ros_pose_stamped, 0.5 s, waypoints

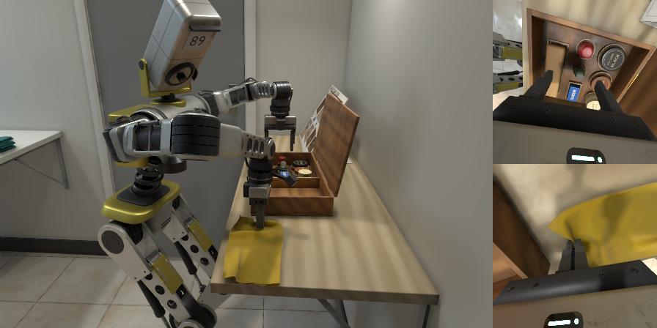R 357 -101 834, 2 -8 -100, 18 -98 8, 4. L 311 292 927, 0 0 -100, 95 31 0, 80. Base. Camera 599 -903 1311, -31 89 -34, 95 33 -1
right_pose: {position: {x: 0.3573, y: -0.1009, z: 0.8337}, orientation: {x: 0.995, y: 0.091, z: 0.006, w: 0.039}}
right_gripper: {position: 0.0035}
left_pose: {position: {x: 0.3107, y: 0.2915, z: 0.9274}, orientation: {x: -0.588, y: -0.809, z: 0.001, w: 0.001}}
left_gripper: {position: 0.0797}
base: {forward: 0.0000, left: 0.0000, turn_left: 0.000}

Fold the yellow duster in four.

right_pose: {position: {x: 0.3586, y: -0.1080, z: 0.8585}, orientation: {x: 0.995, y: 0.090, z: 0.003, w: 0.042}}
right_gripper: {position: 0.0051}
left_pose: {position: {x: 0.3107, y: 0.2915, z: 0.9276}, orientation: {x: -0.588, y: -0.809, z: 0.001, w: 0.001}}
